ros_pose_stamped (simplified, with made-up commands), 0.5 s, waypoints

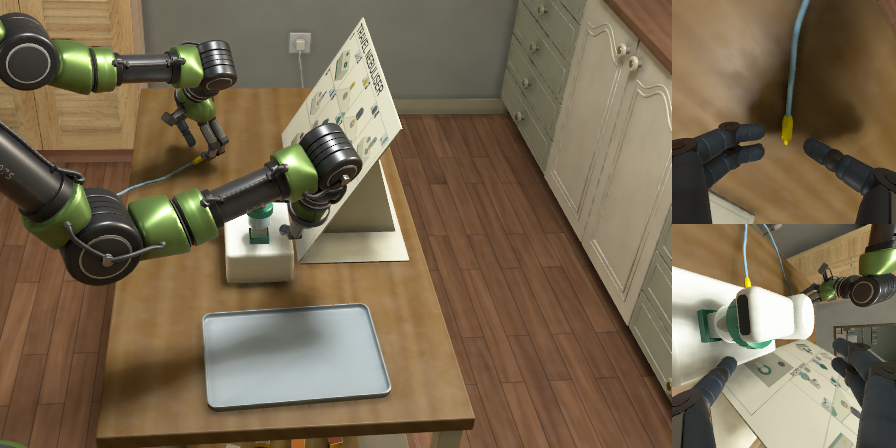R 651 -165 146, 23 84 -48, 23 44 87, 104, tips 0 -61 146, 12 60 147, -12 60 147. L 693 192 28, 7 1 -100, -17 99 -1, 36, tips 0 27 129, 12 -26 130, -12 -26 131. Base. Camera -55 -1148 980, 52 62 -59, 79 -61 6
right_pose: {position: {x: 0.6505, y: -0.1654, z: 0.1458}, orientation: {x: 0.160, y: 0.846, z: 0.506, w: 0.039}}
right_gripper: {position: 0.1044}
right_thumb: {thumb_x: 0.0000, thumb_y: -0.0614, thumb_z: 0.1457}
right_index: {index_x: 0.0115, index_y: 0.0602, index_z: 0.1466}
right_middle: {middle_x: -0.0115, middle_y: 0.0599, middle_z: 0.1465}
left_pose: {position: {x: 0.6931, y: 0.1920, z: 0.0281}, orientation: {x: -0.086, y: 0.996, z: 0.000, w: 0.035}}
left_gripper: {position: 0.0363}
left_thumb: {thumb_x: 0.0000, thumb_y: 0.0274, thumb_z: 0.1294}
left_index: {index_x: 0.0115, index_y: -0.0261, index_z: 0.1303}
left_middle: {middle_x: -0.0115, middle_y: -0.0259, middle_z: 0.1306}
base: {forward: 0.0000, left: 0.0000, turn_left: 0.000}

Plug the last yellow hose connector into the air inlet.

right_pose: {position: {x: 0.6507, y: -0.1657, z: 0.1432}, orientation: {x: 0.160, y: 0.846, z: 0.506, w: 0.038}}
right_gripper: {position: 0.1046}
right_thumb: {thumb_x: 0.0000, thumb_y: -0.0617, thumb_z: 0.1456}
right_index: {index_x: 0.0115, index_y: 0.0603, index_z: 0.1463}
right_middle: {middle_x: -0.0115, middle_y: 0.0602, middle_z: 0.1465}
left_pose: {position: {x: 0.6844, y: 0.1935, z: 0.0044}, orientation: {x: -0.097, y: 0.995, z: 0.006, w: 0.036}}
left_gripper: {position: 0.0274}
left_thumb: {thumb_x: 0.0000, thumb_y: 0.0224, thumb_z: 0.1294}
left_index: {index_x: 0.0115, index_y: -0.0211, index_z: 0.1303}
left_middle: {middle_x: -0.0115, middle_y: -0.0209, middle_z: 0.1306}
